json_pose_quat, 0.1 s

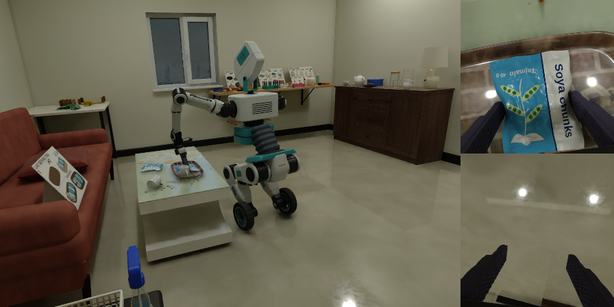R 422 -378 137, -35 -49 -80, 91 -37 -17, 90. L 202 475 25, -3 -20 -98, -98 19 -1, 102. Base. Camera -1614 1156 685, 83 -48 -28, -51 -86 -5
{"right": {"position": [0.422, -0.378, 0.137], "rotation": [0.101, 0.772, 0.553, -0.298], "gripper": 0.090}, "left": {"position": [0.202, 0.475, 0.025], "rotation": [0.076, 0.633, -0.767, 0.068], "gripper": 0.102}, "base": [0.000, 0.000, 0.000]}

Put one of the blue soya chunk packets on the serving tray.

{"left": {"position": [0.202, 0.475, 0.031]}}
